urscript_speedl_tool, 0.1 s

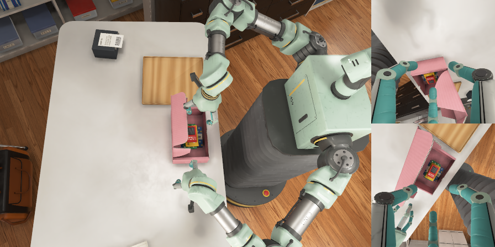R 131 930 405, -4 100 0, 100 4 5, 74, tips 0 -45 147, 39 23 146, -39 23 146. L 98 1072 190, -8 94 33, -92 6 -38, 72, tips 0 44 146, 38 -22 147, -39 -23 146. Base. Camera 2100, 7 93 36, 100 -8 0

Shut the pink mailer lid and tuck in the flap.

speedl(in_tool([0.002, -0.259, 0.096, 0.00, 0.00, 0.00]), a=5) # right
rq_move(122) # right
set_thumb([0.000, 0.000, 0.000]) # right
set_index([0.000, 0.000, 0.000]) # right
set_middle([0.000, 0.000, 0.000]) # right
speedl(in_tool([0.000, 0.000, 0.000, 0.00, 0.00, 0.00]), a=5) # left
rq_move(125) # left
set_thumb([0.000, 0.000, 0.000]) # left
set_index([0.000, 0.000, 0.000]) # left
set_middle([0.000, 0.000, 0.000]) # left
set_base([0.000, 0.000, 0.00])
